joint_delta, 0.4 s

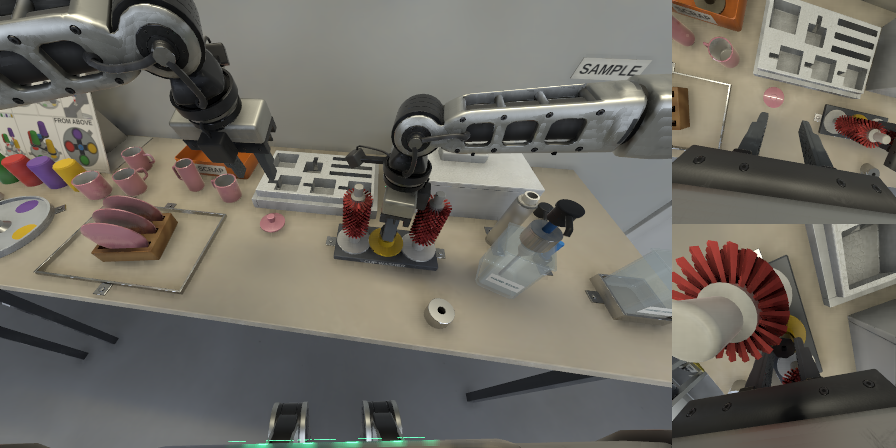R joints 95 34 -104 107 -89 78 -2, 413 -111 68, 1 0 -100, 96 -28 0, 29. L joints 100 43 -88 115 -95 85 64, 444 127 186, 30 -8 -95, -16 -99 3, 44. Torso joints 415. Base. Head -1 50. Camera 117 -1 433, 64 -1 -76, -2 -100 0

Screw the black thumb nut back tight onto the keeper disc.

R503498494500500497913490 L499500499500499499501500 B500500500
